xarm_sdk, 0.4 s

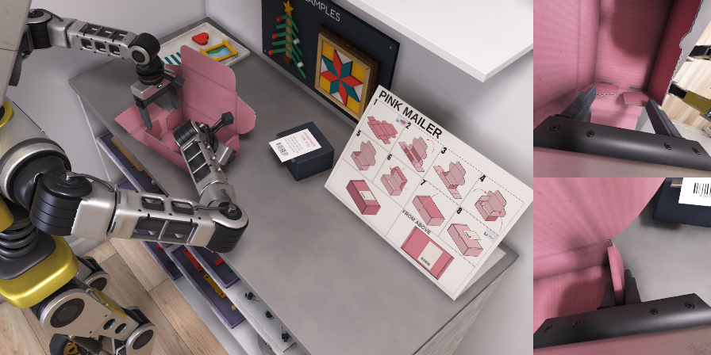R 507 -101 26, 56 7 -82, 12 -99 0, 10. L 452 102 83, 1 -6 -100, -100 -8 0, 88. Base. Camera -91 -868 1090, 45 46 -77, 71 -70 -1
right.set_servo_cartesian([507.4, -101.2, 25.9, 179.8, -34.6, 7.0])
right.set_gripper_position(76)
left.set_servo_cartesian([451.6, 101.6, 82.8, -179.9, -3.7, -85.2])
left.set_gripper_position(678)
base.move(0.0, 0.0, 0.0)

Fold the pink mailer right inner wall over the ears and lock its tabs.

right.set_servo_cartesian([507.5, -98.4, -2.6, 180.2, -34.0, 6.7])
right.set_gripper_position(57)
left.set_servo_cartesian([449.8, 103.5, 64.8, -180.0, -3.2, -85.4])
left.set_gripper_position(683)
base.move(0.0, 0.1, 0.0)
